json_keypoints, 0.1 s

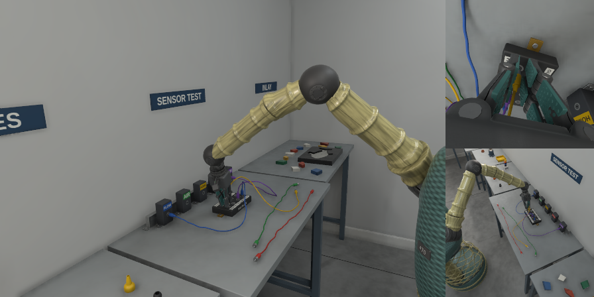R 782 -426 72, -14 -31 -94, 90 -44 1, 13. Base. Camera 666 799 590, 9 -97 -23, -100 -9 -4
{"arm": {"points": [798.1, -388.6, 184.7, 767.0, -418.5, 71.5, 796.6, -432.8, 72.0]}, "base": [0.0, 0.0, 0.000]}

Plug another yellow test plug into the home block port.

{"arm": {"points": [797.9, -388.4, 178.5, 772.8, -421.2, 65.4, 790.8, -430.0, 65.7]}}
